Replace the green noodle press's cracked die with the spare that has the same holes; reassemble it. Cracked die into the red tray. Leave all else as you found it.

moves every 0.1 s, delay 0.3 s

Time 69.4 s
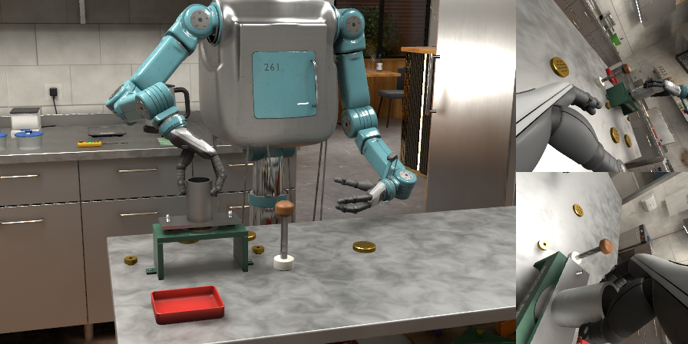C514 R467594594498594466600500492053t515512625i521582626m504580626e414557672 L555616673401487499503469595096t515512623i521394624m504394625e579582754

Rt502531493i500480496m500488498
Rt503532492i499478496m500486497
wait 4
R499485500
R500471499
R502463490499501500500
R504463483499503500500
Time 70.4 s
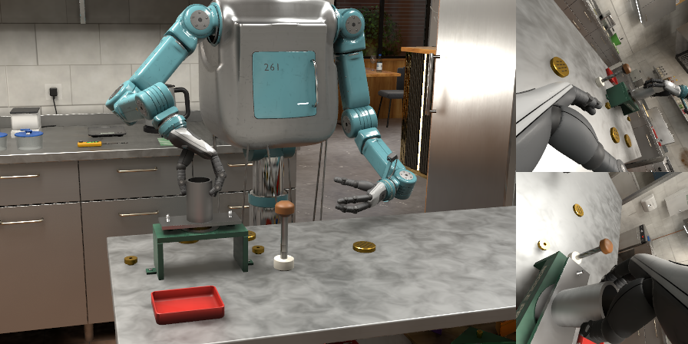C514 R467594594498594466600500493049t515515624i521580626m504578625e414557672 L555616673401487499503469595096t515512623i521394624m504394625e579582754

R511479469499505500500
R519497457499506499500t499532492m501490498
R528513456500507499500
R535518462500507500500
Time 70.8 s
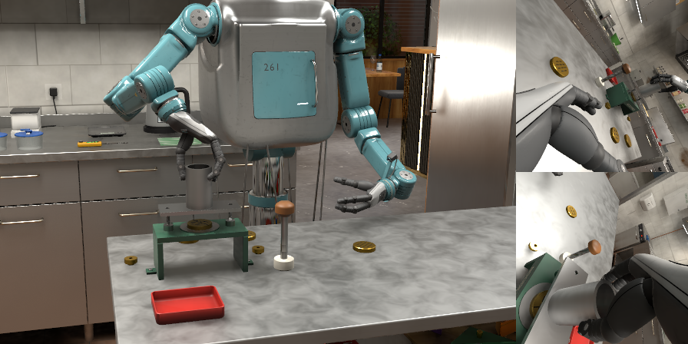C514 R467584590496594467600501491048t518515625i522580626m503576625e414553667 L555616673401487499503469595096t515512623i521394624m504394625e579582754

R541524473499507500500
R544527481499507500500
R545531490499507500500
R545533497499507500500
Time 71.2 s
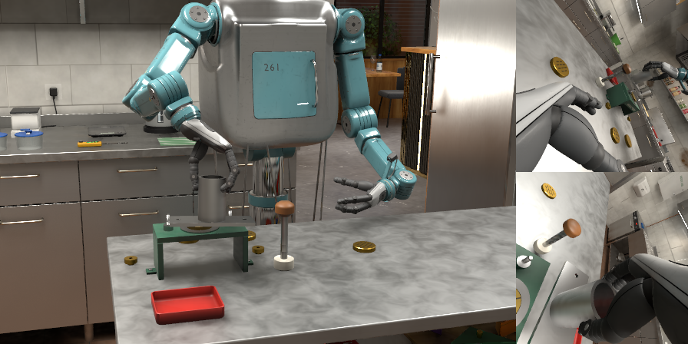C514 R475587574494594468598500483048t517515625i522580626m503576626e431552655 L555617673401487499503469595096t515512623i521394624m504394625e579582754

R541537503499507500500
R534539506499507500500
R522535506499505500500t499531492m502489497
R511528504499503500500
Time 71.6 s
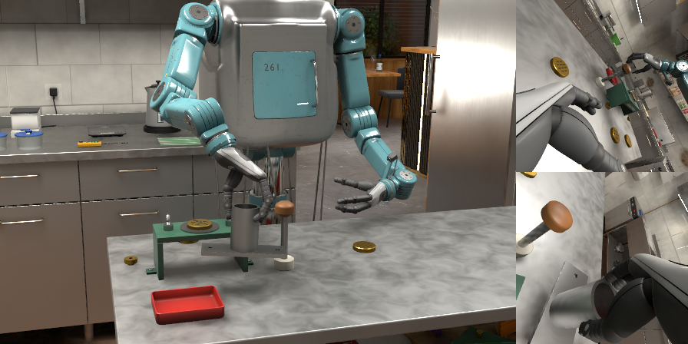C514 R495602567490595469596500471048t516515625i522580626m503576626e448553652 L555617673401487499503469595096t515512623i521394624m504394625e579582754

R504517502
R502509501
R502503502
R501502502500500500500
